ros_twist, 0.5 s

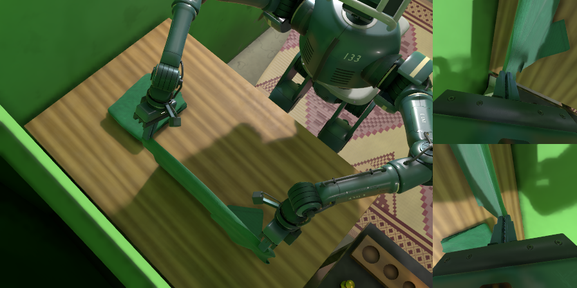R 650 -219 282, 44 1 -90, 90 -1 44, 3. L 652 222 281, 44 0 -90, -90 0 -44, 3. Base. Camera 888 239 1304, -31 -27 -91, -69 72 3

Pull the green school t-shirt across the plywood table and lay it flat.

right_twist: {linear: {x: 0.036, y: 0.000, z: 0.129}, angular: {x: -0.01, y: -0.33, z: 0.00}}
right_gripper: {position: 0.001}
left_twist: {linear: {x: 0.036, y: -0.001, z: 0.128}, angular: {x: 0.00, y: -0.33, z: 0.00}}
left_gripper: {position: 0.000}
cmd_vel: {linear: {x: 0.000, y: 0.000}, angular: {z: 0.000}}
